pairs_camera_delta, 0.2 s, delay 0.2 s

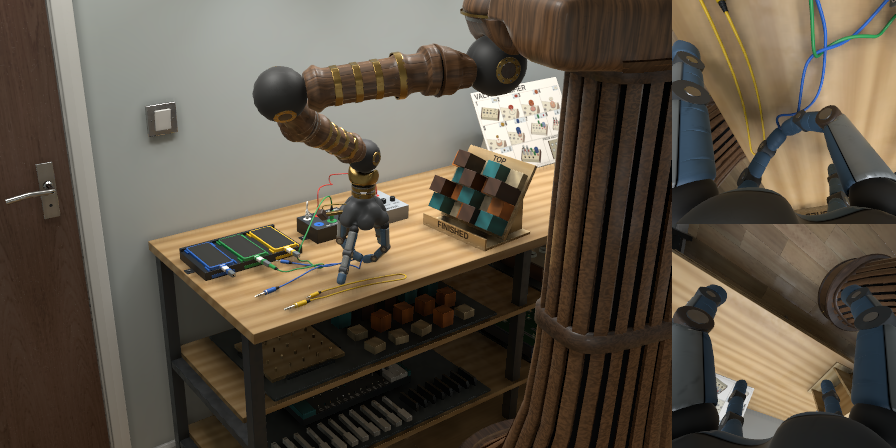R 889 -285 2314, 1 92 39, -93 16 -34, 195, tips 0 -110 179, 109 0 179, 0 109 179, -109 0 179. L 69 93 2068, 1 92 40, -91 -16 39, 0, tips 0 9 165, 135 0 167, 0 -9 165, -127 0 171. Base. Camera 938, -1 -92 -39

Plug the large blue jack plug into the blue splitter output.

R: position x=+0 y=+0 z=+0 thumb thumb_x=+0 thumb_y=+0 thumb_z=+0 index index_x=+0 index_y=+0 index_z=+0 middle middle_x=+0 middle_y=+0 middle_z=+0 ring ring_x=+0 ring_y=+0 ring_z=+0 | L: position x=+31 y=-9 z=+20 rotation rx=-0.2 ry=-1.7 rz=-0.7 thumb thumb_x=+0 thumb_y=-5 thumb_z=-4 index index_x=+1 index_y=+0 index_z=+0 middle middle_x=+0 middle_y=+7 middle_z=-5 ring ring_x=+0 ring_y=+0 ring_z=+0 | base forward=+0 left=+0 turn_left=+0.0
